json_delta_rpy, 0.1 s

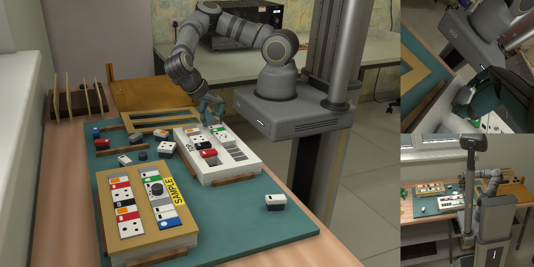R 323 80 871, 1 1 -100, -100 0 -1, 23, tips 14 14 104, 12 63 105, 5 38 53. Base. Camera 681 949 1321, -30 -83 -46, -94 34 0

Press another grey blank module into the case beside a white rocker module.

{"arm": {"position": {"x": 0.3, "y": -0.2, "z": -1.2}, "grip": 0.11}}
